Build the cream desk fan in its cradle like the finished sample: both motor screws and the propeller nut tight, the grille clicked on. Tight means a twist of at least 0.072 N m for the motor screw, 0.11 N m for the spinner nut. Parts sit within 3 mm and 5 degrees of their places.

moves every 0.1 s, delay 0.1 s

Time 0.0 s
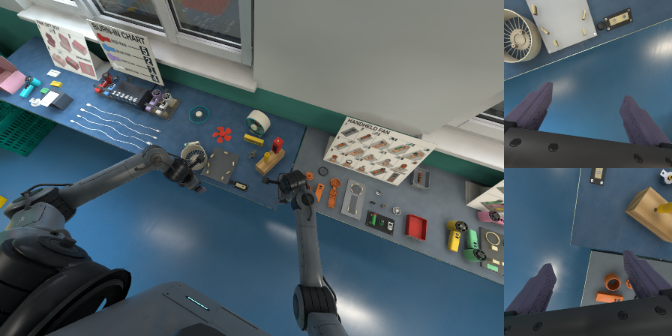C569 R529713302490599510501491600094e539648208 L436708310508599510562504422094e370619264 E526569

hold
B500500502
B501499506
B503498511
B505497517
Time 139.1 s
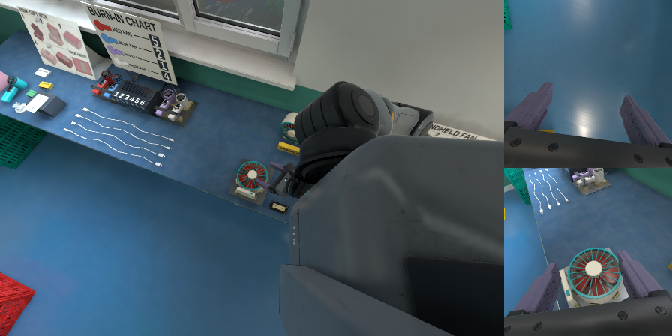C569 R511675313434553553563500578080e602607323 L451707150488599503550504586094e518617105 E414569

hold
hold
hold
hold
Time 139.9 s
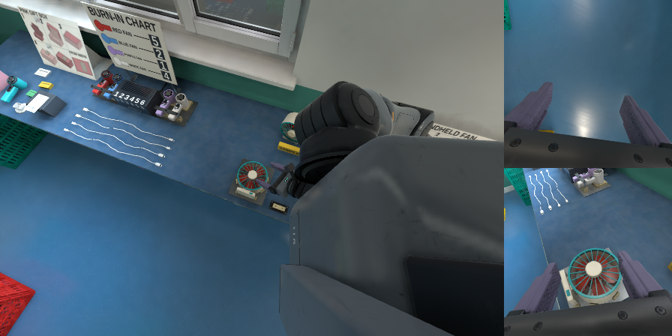C569 R511675313434553553563500578080e602607324 L451707150487599503550504586094e518617105 E414569

done
